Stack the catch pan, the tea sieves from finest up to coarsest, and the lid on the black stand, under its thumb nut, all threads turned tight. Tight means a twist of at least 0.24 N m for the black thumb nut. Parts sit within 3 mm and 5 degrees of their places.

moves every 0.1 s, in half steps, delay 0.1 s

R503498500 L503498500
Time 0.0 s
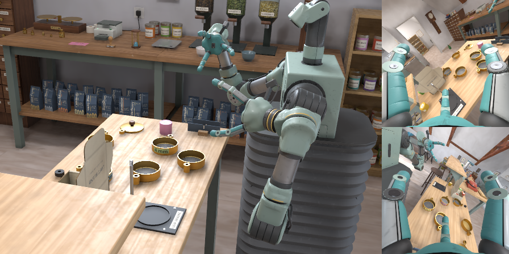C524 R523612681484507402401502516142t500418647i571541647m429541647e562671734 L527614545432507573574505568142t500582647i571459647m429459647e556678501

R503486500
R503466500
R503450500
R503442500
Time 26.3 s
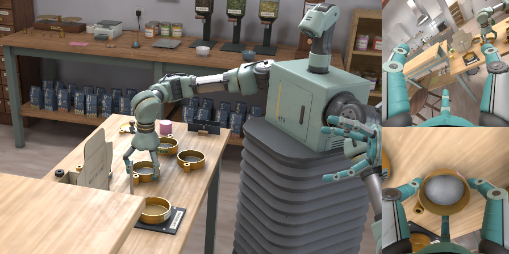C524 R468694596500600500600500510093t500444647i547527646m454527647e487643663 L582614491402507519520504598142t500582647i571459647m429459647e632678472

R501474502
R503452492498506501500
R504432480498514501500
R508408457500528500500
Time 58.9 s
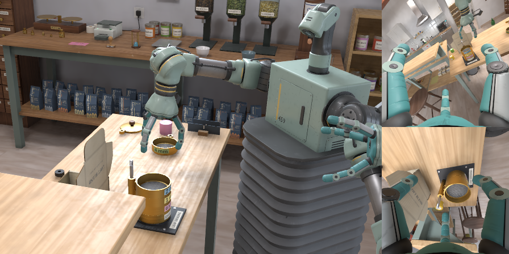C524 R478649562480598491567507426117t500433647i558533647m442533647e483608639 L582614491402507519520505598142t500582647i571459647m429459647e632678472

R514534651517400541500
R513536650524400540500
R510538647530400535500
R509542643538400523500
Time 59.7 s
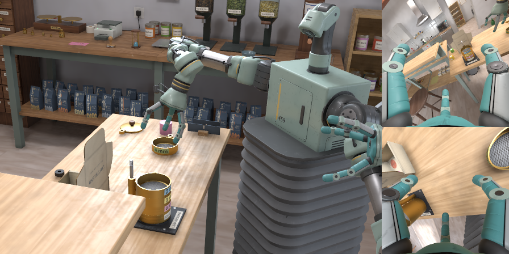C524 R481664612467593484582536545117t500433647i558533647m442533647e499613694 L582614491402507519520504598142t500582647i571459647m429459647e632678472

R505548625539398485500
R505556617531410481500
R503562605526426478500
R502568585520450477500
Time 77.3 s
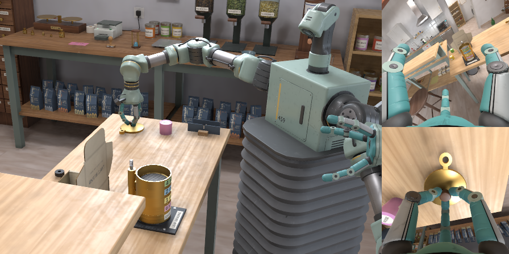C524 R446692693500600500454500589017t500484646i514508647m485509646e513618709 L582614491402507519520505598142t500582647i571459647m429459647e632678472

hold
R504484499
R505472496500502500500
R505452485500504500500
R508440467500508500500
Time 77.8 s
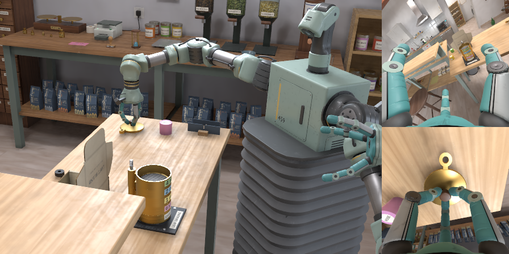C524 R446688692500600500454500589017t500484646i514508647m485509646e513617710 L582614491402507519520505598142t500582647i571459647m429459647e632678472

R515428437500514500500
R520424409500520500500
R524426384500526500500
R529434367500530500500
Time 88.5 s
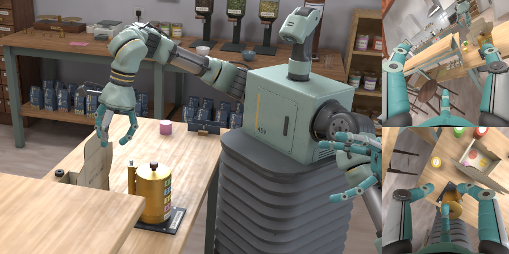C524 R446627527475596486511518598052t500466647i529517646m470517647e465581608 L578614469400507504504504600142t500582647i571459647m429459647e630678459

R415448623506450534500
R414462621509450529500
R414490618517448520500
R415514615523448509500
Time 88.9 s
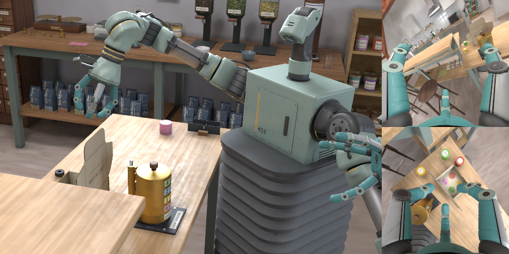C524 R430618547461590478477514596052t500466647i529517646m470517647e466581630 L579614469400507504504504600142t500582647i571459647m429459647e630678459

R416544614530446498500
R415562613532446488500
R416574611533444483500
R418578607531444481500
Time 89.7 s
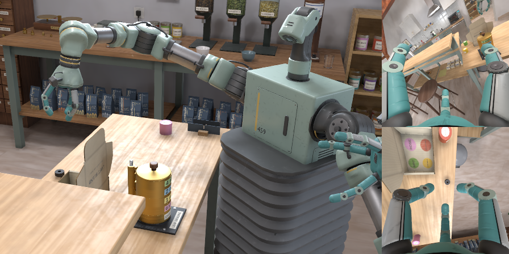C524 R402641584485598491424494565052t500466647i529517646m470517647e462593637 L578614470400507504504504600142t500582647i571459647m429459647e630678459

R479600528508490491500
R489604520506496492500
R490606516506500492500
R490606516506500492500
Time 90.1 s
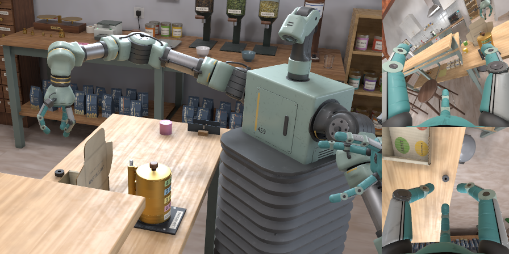C524 R398660589492600495420496560052t500466647i529517646m470517647e459602635 L578614470400507504504504600142t500582647i571459647m429459647e630678459

R490606513503500492500
R490604513503500492500
R492596512503500492500
R495582512505500493500
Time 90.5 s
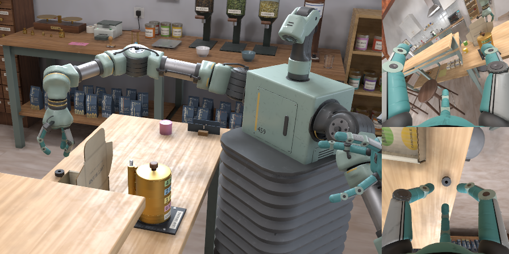C524 R396679592497600498420499560052t500466647i529517646m470517647e457612630 L578614470400507504504505600142t500582647i571459647m429459647e630678459

R495560510
R498538507502500499500
R500518503
hold
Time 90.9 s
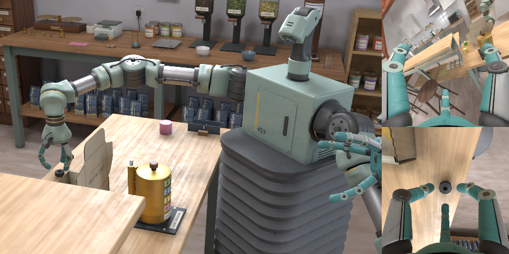C524 R395690593500600500420500560052t500466647i529517646m470517647e456617627 L578614470400507504504504600142t500582647i571459647m429459647e630678459

hold
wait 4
R504496499
hold
hold
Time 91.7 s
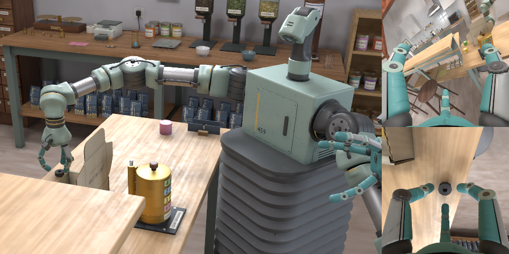C524 R395690593500600500420500560052t500466647i529517646m470517647e456617627 L578614470400507504504505600142t500582647i571459647m429459647e630678459

hold
R503506497t500504500i497498500m504498500
R503516497t500505500
R503528495t500505500i497497500m504498500
R503530497t500505500i497498500m504498500
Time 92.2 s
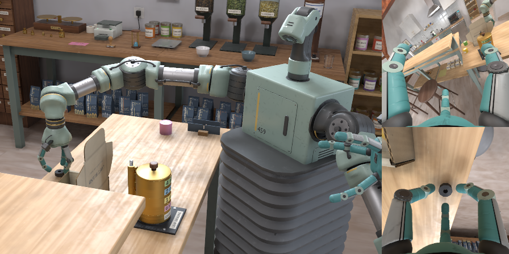C524 R395692592500600500420500560045t500470647i527516646m473515647e456619627 L578614470400507504504505600142t500582647i571459647m429459647e630678459

R502522499t500505500i497498500m504498500
Rt500505500i496498500m504498500
Rt500505500m504498500
Rt500505500i496498500m504498500
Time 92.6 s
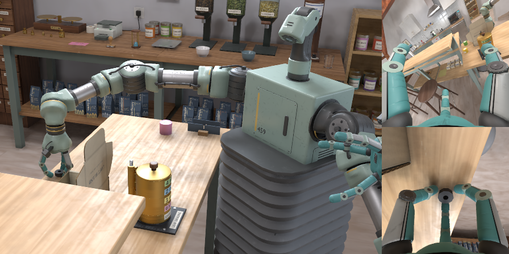C524 R395696592500600500420500560035t500476647i523513646m478513647e456621626 L578614470400507504504504600142t500582647i571459647m429459647e630678459

Rt500505500i496498500m504497500
Rt500505500m504497500
Rt500499500i496498501m500499500
Rt500502499i500499500m502499499
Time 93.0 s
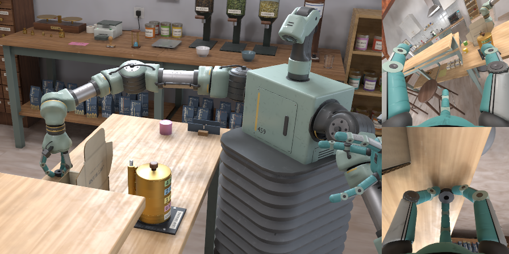C524 R395696592500600500420500560028t500480647i520512647m480512647e456621626 L578614470400507504504505600142t500582647i571459647m429459647e630678459

Rt500506497i495497497m507496496
Rt500511496i490494495m513493494
Rt500513495i487493493m515491493
Rt500510496i489494495m512492495
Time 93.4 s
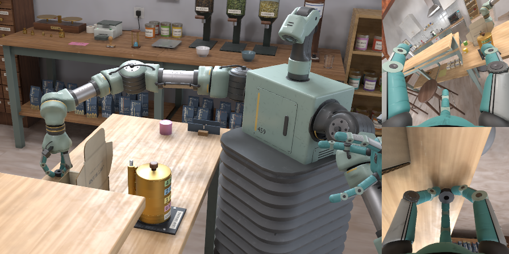C524 R395696592500600500420500560025t500481646i519511646m482512646e456621626 L578614470400507504504504600142t500582647i571459647m429459647e630678459

Rt500507497i491495496m509493496
hold
Rm510492495
R503494500
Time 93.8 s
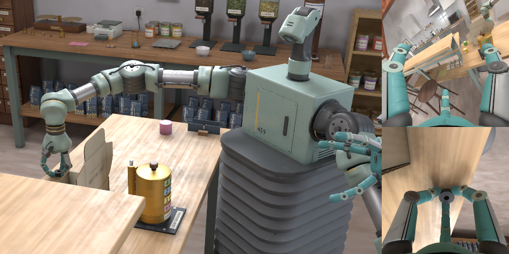C524 R395696592500600500420500560025t500481647i519511646m481512647e456621626 L578614470400507504504504600142t500582647i571459647m429459647e630678459

R504486502
R507470502500498500500
R520448504502494499500
R536424506502488499500
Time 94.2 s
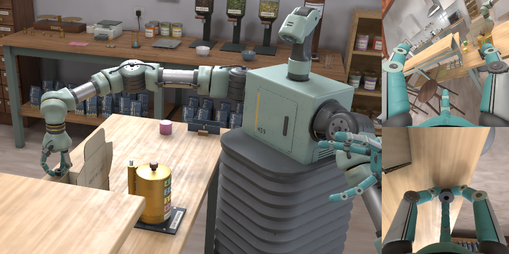C524 R396694592500600500419500559025t500481647i519511646m481511647e456618628 L578614470400507504504504600142t500582647i571459647m429459647e630678459

R563402509500480500500
R587390512500472500500
R608386515499466498500t500509496i490495495
R619384516499462498500t500510496i488495495m512491494
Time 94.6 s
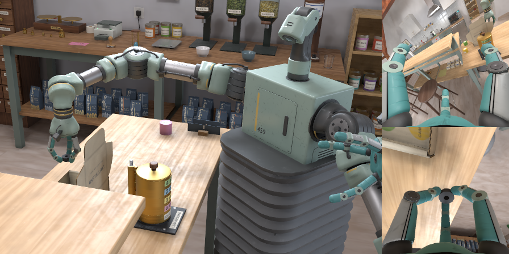C524 R409675594500600500411500546025t500481646i519511646m481511647e460606642 L578614470400507504504505600142t500582647i571459647m429459647e630678459

R622386516500460497500t500511495i487494494m514490493
R624386515502460499500
R624392510502458499500
R626398503500456497500i488493494
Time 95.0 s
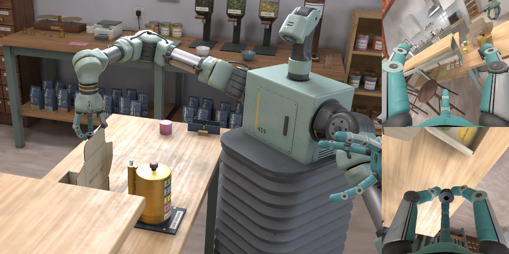C524 R428657596499600500403499526025t500482646i518511646m481511647e468597657 L578614470400507504504505600142t500582647i571459647m429459647e630678459

R628418483500448497500
R626438460500442497500
R626464432502434499500
R619480408502430499500
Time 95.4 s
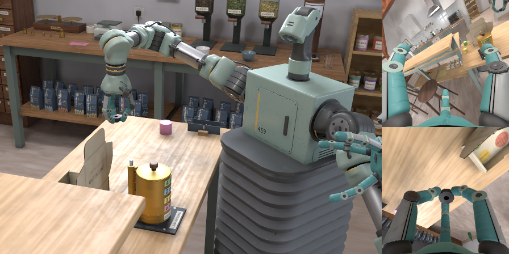C524 R450644593499600500400499494025t500482646i518511646m481511647e471591659 L578614470400507504504505600142t500582647i571459647m429459647e630678459

R598494387500432497500
R571498374500436497500
R534502358500446497500
R505502349499454498500
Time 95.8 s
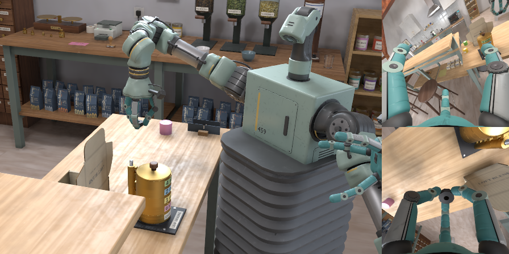C524 R466643573500600501411500455025t500482646i518511646m481511647e466585640 L578614469400507504504504600142t500582647i571459647m429459647e630678459

R487508350499462498500
R479512362497468500500
R483518391497474500500
R486522422497482500500
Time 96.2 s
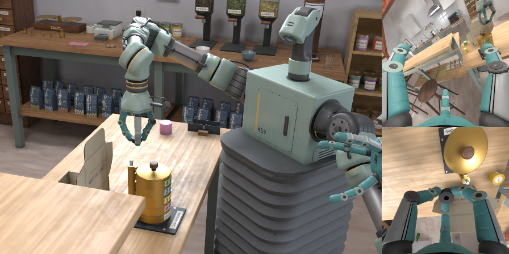C524 R464645545500600501424501435025t500482646i518511646m481511647e463584615 L578614469400507504504504600142t500582647i571459647m429459647e630678459

R492522460
R495518485498496501500
Rt500509496i490494496m513493494
Rt500507497i493495497m511494495
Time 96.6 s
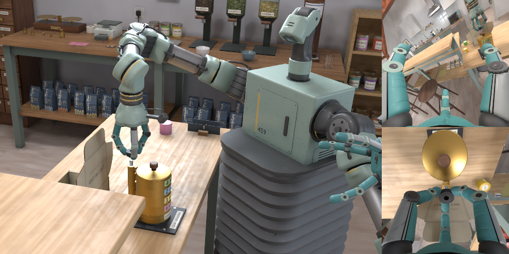C524 R463649539500600501427501431025t500482646i518511646m481511647e462586610 L578614469400507504504504600142t500582647i571459647m429459647e630678459

hold
R501498502i492495496
Ri491496496m510493495
hold
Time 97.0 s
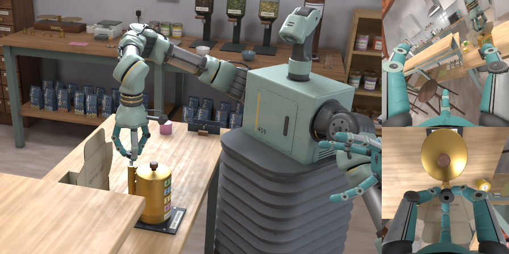C524 R463649539500600501428500431025t500481646i519511646m481512647e462586610 L579614469400507504504504600142t500582647i571459647m429459647e630678459

hold
R500498506
hold
hold
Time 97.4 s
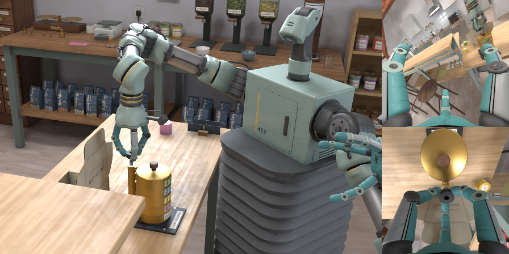C524 R463649540500600501427500431025t500481646i519511646m481511647e462586610 L578614469400507504504504600142t500582647i571459647m429459647e630678459

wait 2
R501502504
R500506506
R500512506
R501512504
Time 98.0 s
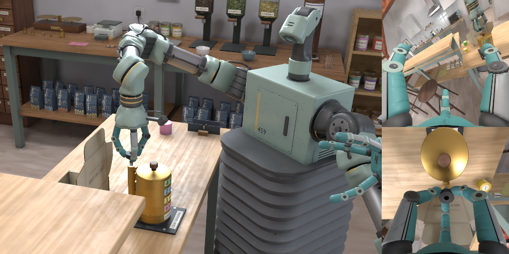C524 R462651540500600501427500431025t500481646i519511646m481511647e462587610 L578614469400507504504504600142t500582647i571459647m429459647e630678459

R501512504
R500512503
R500512503
R501510502
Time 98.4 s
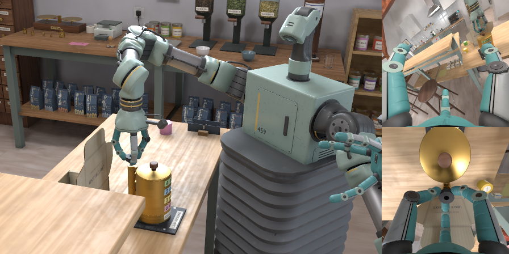C524 R462653540500600501428500431025t500481646i519511646m481511647e461588610 L578614469400507504504504600142t500582647i571459647m429459647e630678459

R503506503
hold
hold
R503498503500546500500
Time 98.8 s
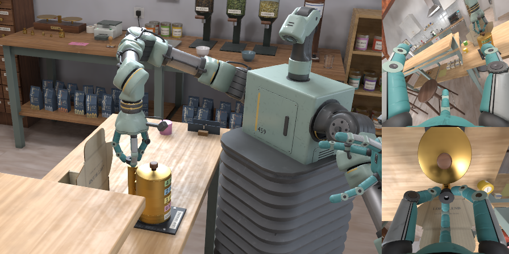C524 R463654540500600501427500431025t500481646i518511646m481511646e461589610 L578614469400507504504504600142t500582647i571459647m429459647e630678459

R501498502500594500500
R503500500500630500500e498506494
R503500500500638500500m509492495
R503498500498638501500
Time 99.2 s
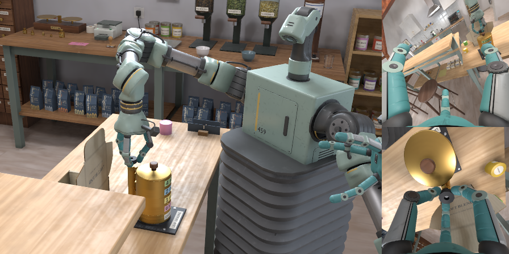C524 R463654540500600501401500489025t500482646i519511646m482512646e461589610 L578614469400507504504504600142t500582647i571459647m429459647e630678459

R502498499498640501500t500508497i489496496m510491495
R502498499498640501500t500509496i488495495m512490494
R502498499500640500500t500511495i486494493m513489493
R500500500500638500500i486493494
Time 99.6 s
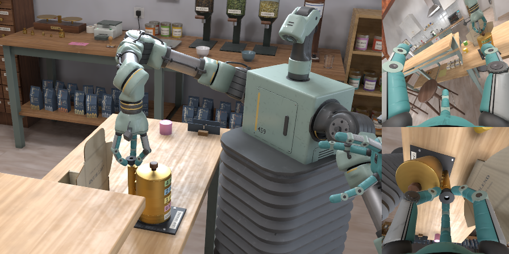C524 R463654539500600500426500567025t500482646i519511646m482512646e460591609 L578614469400507504504504600142t500582647i571459647m429459647e630678459

R500498500500638500500t500510496
R500498500498640501500
R498498501498640501500
R498498501500640500500
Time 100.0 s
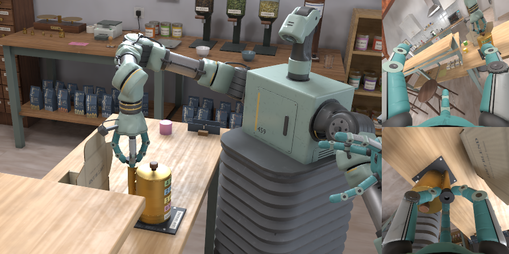C524 R462654539500600500502500600025t500482646i519511646m482512646e459594609 L578614469400507504504504600142t500582647i571459647m429459647e630678459

R498500501500638500500
R498500501500640500500
R498498501500634500500
R500498503500608500500i485495493
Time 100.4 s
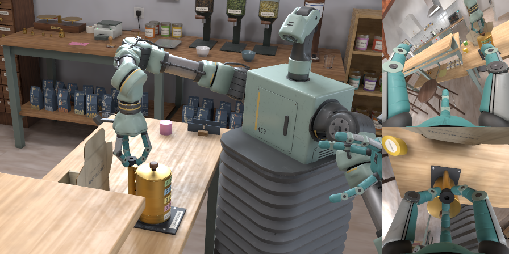C524 R461654539500600500581500558025t500482646i519511646m482512646e458597609 L578614470400507504504505600142t500582647i571459647m429459647e630678459

R500498503500578500500
R501498502498556501500
R501498502498548501500
R501498502500546500500
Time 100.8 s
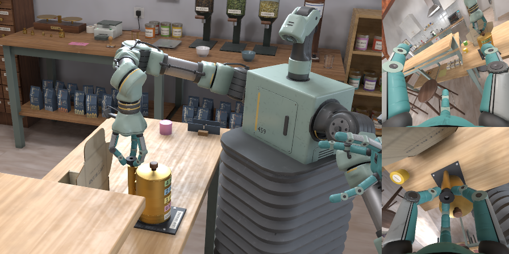C524 R461654539500600500596500528025t500482646i519511646m482511646e458599609 L578614469400507504504504600142t500582647i571459647m429459647e630678459

R501498502500544500500
R500498500500544500500
R501498502500546500500
R501498502500546500500
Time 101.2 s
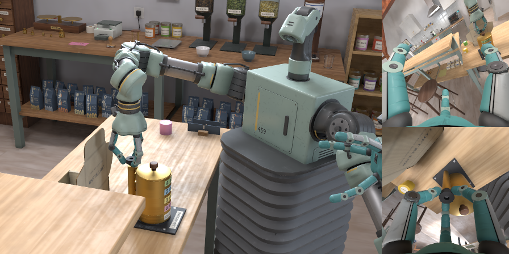C524 R461654539500600500600500501025t500482646i519511646m482511646e458600609 L578614469400507504504504600142t500582647i571459647m429459647e630678459

R501498502500546500500
R501498502500546503500
R501498502500550503500
R501498502500576500500
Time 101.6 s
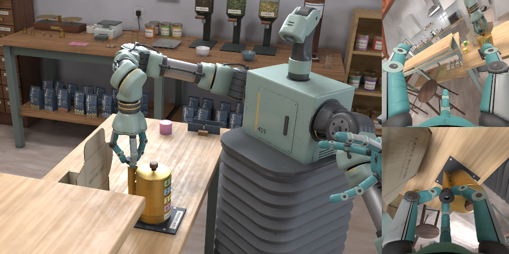C524 R461654540499600501595501468025t500482647i519511646m482511646e457601609 L578614469400507504504504600142t500582647i571459647m429459647e630678459

R501500504500606500500
R501500504500630500500
R503498503498638501500
R503498503498640501500
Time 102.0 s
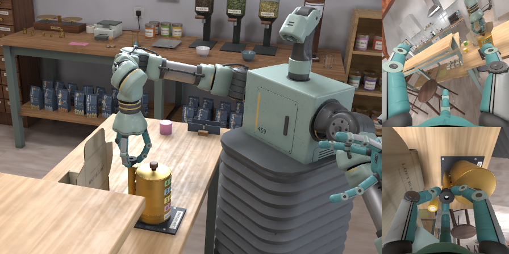C524 R462654540500600501546501411025t500482647i519511646m482511646e457605609 L579614469400507504504504600142t500582647i571459647m429459647e630678459

R503498503498640501500
R503500503500638500500
R504500502500632500500
R503498503500592500500
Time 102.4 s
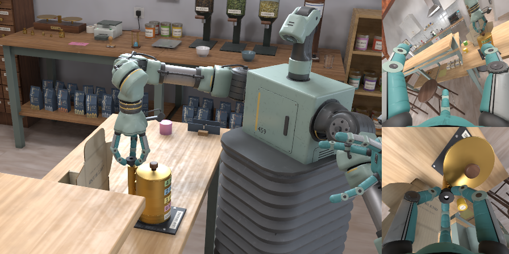C524 R462654540500600501475501403025t500482647i518511646m481511646e456610608 L579614469400507504504504600142t500582647i571459647m429459647e630678459

R503498503500548500500
R500498503
Rt500507497i490497496m508492496
hold
